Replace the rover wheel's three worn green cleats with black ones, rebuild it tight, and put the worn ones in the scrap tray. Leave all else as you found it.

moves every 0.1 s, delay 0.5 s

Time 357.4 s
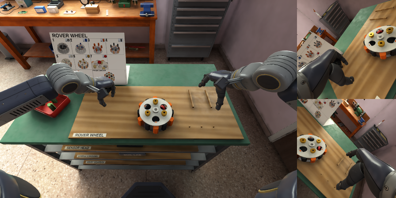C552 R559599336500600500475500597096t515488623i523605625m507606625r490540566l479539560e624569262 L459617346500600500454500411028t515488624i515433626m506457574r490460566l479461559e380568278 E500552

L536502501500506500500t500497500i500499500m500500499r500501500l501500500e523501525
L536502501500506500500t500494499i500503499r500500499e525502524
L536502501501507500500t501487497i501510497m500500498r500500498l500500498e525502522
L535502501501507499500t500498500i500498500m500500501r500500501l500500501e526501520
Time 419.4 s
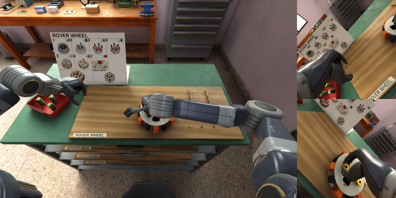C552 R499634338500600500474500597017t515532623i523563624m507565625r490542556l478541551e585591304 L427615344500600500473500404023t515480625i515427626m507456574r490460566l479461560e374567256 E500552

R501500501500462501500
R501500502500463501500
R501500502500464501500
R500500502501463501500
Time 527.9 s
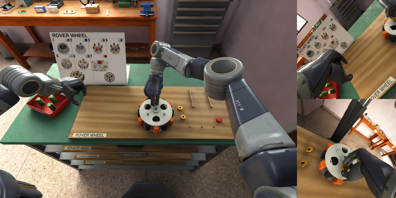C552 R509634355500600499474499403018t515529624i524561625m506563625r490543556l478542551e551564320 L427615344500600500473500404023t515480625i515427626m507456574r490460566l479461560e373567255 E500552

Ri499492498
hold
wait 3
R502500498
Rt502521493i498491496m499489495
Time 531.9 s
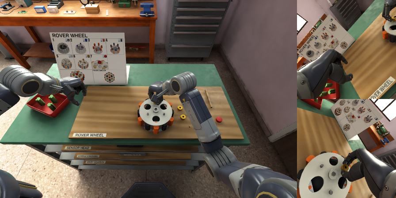C552 R509634355499600500442499581018t516529624i524561625m507562625r490543556l478542551e558624279 L427615344500600500473500404023t515480625i515427626m507456574r490460566l479461560e373567255 E500552

Rt501521492i498489496
hold
Rt500521493
hold
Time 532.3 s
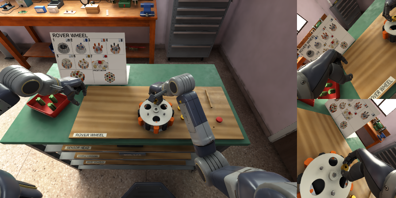C552 R509634355499600500447500585018t516529624i524562625m506563625r490543556l478542551e554625277 L427615344500600500473500404023t515480625i515427626m507456574r490460566l479461560e374567256 E500552

hold
R501499499500500500500
hold
hold
hold
R501499499500500500500
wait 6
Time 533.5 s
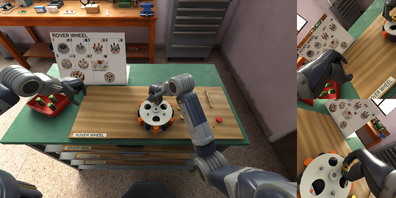C552 R509634355500600500448500585017t516529624i524561625m506562625r490543556l478542551e554625277 L427615344500600500473500404023t515480625i515427626m506456574r490460566l479461560e374567255 E500552

hold
R502500499500498500500t500518494i498492497m499490496
R502500499500496500500t500508498i499496499m500496498
R502500499500495500500t500499500i500501500m500501500
R502499500500495500500t500498500i500502500m500502500
R502494499500495500500t499497500i500503500m500503500
R502487499500494500500t499500500i500499500m500501500
R501482499500492500500t499497500i500502500m500503500
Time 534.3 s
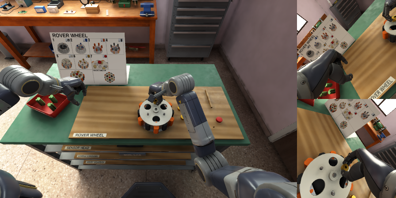C552 R509634355500600500446500584018t516529624i524561625m506562625r490543556l478542551e554625277 L427615344500600500473500404023t515480625i515427626m507456574r490460566l479461560e374567255 E500552

R501480498500489500500t499494500i500508500m500508500r500498504l500498504
R504478498500483500500l500499503
R507476497500476500500r500498507l501498506
R508475497500472500500r500499504l500500503
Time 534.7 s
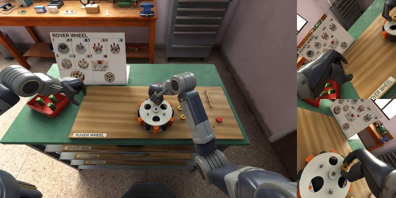C552 R509633355500600500440500580023t517527624i524565625m506565625r490543556l478542551e554625278 L427615344500600500473500404023t515480625i515427626m507456574r490460566l479461560e373567255 E500552

R508474497500471500500r500500504l500500503
R508474496499470500500r500500502l500500502
R508474496499470501500r500500502e514473527
R508474497500471501500r500500502e523468526
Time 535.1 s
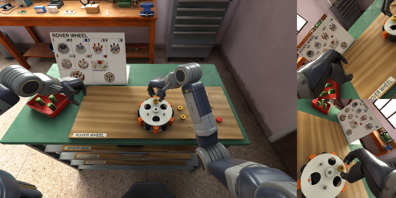C552 R510624355500600500427500568034t515522624i524571625m506572625r490542559l478541553e556621285 L427615344500600500473500404023t515480625i515427626m507456574r490460566l479461560e373567255 E500552

R508476496500472500500l500500501e525465524
R507481497500478500500r500499501e519470518
R505487498499486500500e512479512
R503494498499493500500l501499501e506489506
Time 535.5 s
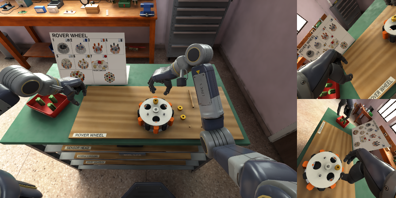C552 R513613354500600500404500530038t515520624i524573625m506573625r490541564l478540557e559612296 L427615344500600500473500404023t515480625i515427626m507456574r490460566l479461560e373567255 E500552

hold
hold
hold
hold
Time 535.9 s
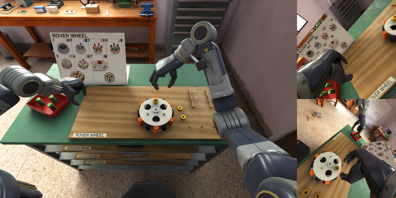C552 R516603353500600501401500489038t515520624i524573625m506573625r490541566l478540559e568599305 L427615344500600500473500404023t515480625i515427626m506456574r490460566l479461560e373567255 E500552

R500499499
R500499499501499501500
R499499498
R498499497501497502500
R496498497502495503500e503498500
R495497497503494505500e505498500
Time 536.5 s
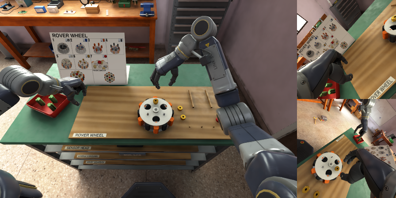C552 R516602352500600500401500483038t515520624i524573625m506573625r490540566l479539560e570596307 L427615344500600500473500404023t515480625i515427626m507456574r490460566l479461560e373567255 E500552

R494496496503493506500e504498500
R492496495504491507500e504498500
R491496495504490508500e505498500
R489495494505489509500e506498500
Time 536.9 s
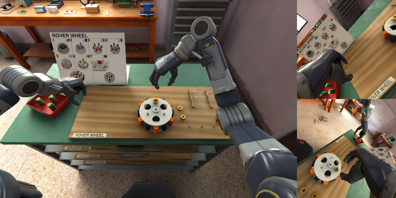C552 R515602352498600501402498479038t515520624i524573625m506573625r490540566l479539560e570596307 L427615344500600500473500404023t515480625i515427626m506456574r490460566l479461560e373567255 E500552

R488493492505488511500e506498499
R487492491506488513500e507498498
R486492491506488514500e508498498
R486491489506487515500e508497499
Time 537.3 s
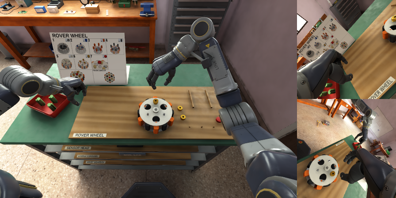C552 R511600351488599506406490467038t515520624i524573625m506573625r490540566l479539560e572596307 L427615344500600500473500404023t515480625i515427626m507456574r490460566l479461560e373567255 E500552

R486488489506487516500e508497499
R485486488506488518500e509496499
R485485488506489519500e510497498
R486483488506490521500e510497497
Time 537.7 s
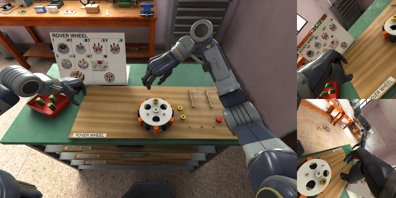C552 R504597348470595510416479450038t515520624i524573625m506573625r490540566l479539560e575595306 L427615344500600500473500404023t515480625i515427626m507456574r490460566l479461560e373567255 E500552

R487482489506491522500e510497497
R489480491506493523500e510496497
R491478493505496523500e511496496
R492477495504498524500e511496496
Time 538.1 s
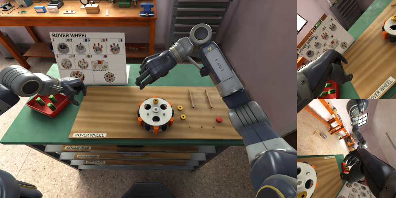C552 R497591344445583511435465433038t515520624i524573625m506573625r490540566l479539560e579593305 L427615344500600500473500404023t515480625i515427626m506456574r490460566l479461560e373567255 E500552

R494477498503500525500e512496496
R497477503502504524500e512496496
R500477509501507523500e512495495
R503479514500510523500e511495495
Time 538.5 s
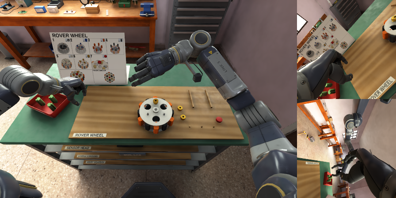C552 R490582340420559509457454422038t515520624i524573625m506573625r490540566l479539560e583592304 L427615344500600500473500404023t515480625i515427626m507456574r490460566l479461560e373567255 E500552

R504483519498513521500e511495495
R501487520494514516500e508493498
R492492520487511511500e504489503
R482499518480508506500e498484509
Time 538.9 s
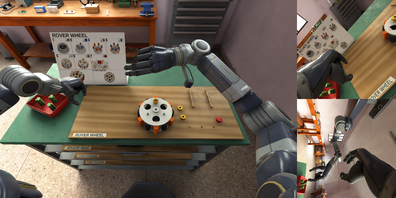C552 R487570341405526514473445421038t515520624i524573625m506573625r490540566l479539560e589590302 L427615344500600500473500404023t515480625i515427626m507456574r490460566l479461560e373567255 E500552

R474508516474506500500e494480513
R469518513471505495500e493473515
R466528510468505490500e490468517
R468538508467506486500e488466516
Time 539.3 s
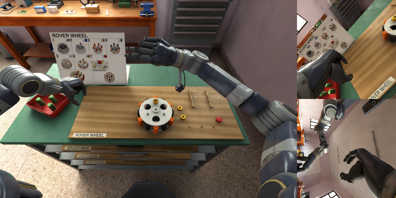C552 R487563350405502532475433430038t515520624i524573625m506573625r490540566l479539560e594587300 L427615344500600500473500404023t515480625i515427626m507456574r490460566l479461560e373567255 E500552

R475548509470509482500e486468514
R483549518482514478500e484473512
R492537529500518475500e482482511
R499523534515516474500e485491508
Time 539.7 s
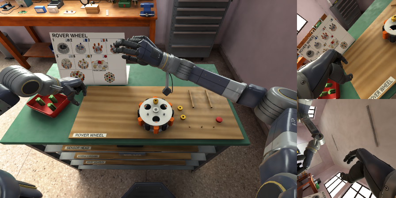C552 R475570358409519537468412465038t515520624i524573625m506573625r490540566l479539560e592577305 L427615344500600500473500404023t515480625i515427626m507456574r490460566l479461560e373567255 E500552

R503514532520512473500e485496507
R505510528519509472500
R507511522517507471500e487498505
R509510517515504470500e486500505
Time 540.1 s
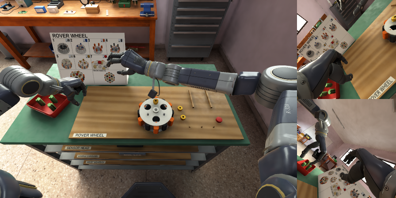C552 R465592366427556539441420503038t515520624i524573625m506573625r490540566l479539560e586564312 L427615344500600500473500404023t515480625i515427626m507456574r490460566l479461560e373567255 E500552

R512510514512501470500e487501504
R518512511507500471500e490500503
R527515510499501474500e493501502
R535516507491503479500e497501501
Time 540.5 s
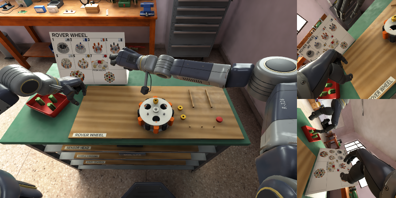C552 R468598381462565566413451498038t515520624i524573625m506573625r490540566l479539560e580560315 L427614344500600500473500404023t515480625i515427626m506456574r490460566l479461560e373566255 E500552

R537516501485504483500e499500500
R536515494483502485500e498500501
R531511487482498487500e498500501
R526508482482496490500
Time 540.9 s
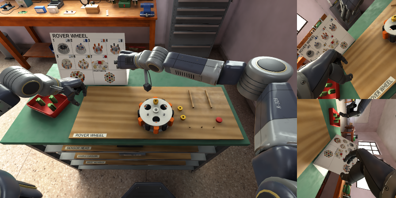C552 R476605387493565575400494495038t515520624i524573625m506573625r490540566l479539560e575561317 L427615344500600500473500404023t515480625i515427626m507456574r490460566l479461560e374567255 E500552

R522504479482494492500
R520501478483492494500
R517498477483491496500
R514495476484490498500
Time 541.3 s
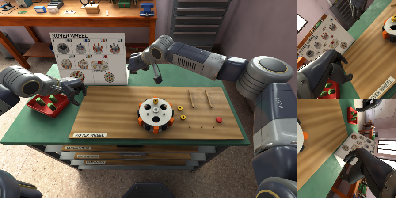C552 R492613386513580559402519496038t515520624i524573625m506573625r490540566l479539560e574561317 L427615344500600500473500404023t515480625i515427626m507456574r490460566l479461560e373567255 E500552

R511493477485490500500
R510492478487490501500
R509491479488489502500
R509490481489490502500e499498500
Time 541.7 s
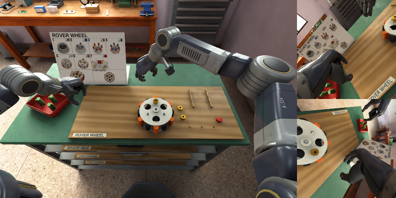C552 R501614377517591538406527479038t515520624i524573625m506573625r490540566l479539560e575560317 L427614344500600500473500404023t515480625i515427626m506456574r490460566l479461560e373567255 E500552

R508489483490491503500e498497501
R507489485491491503500e497498501
R505491487493492504500
R504492489494493503500
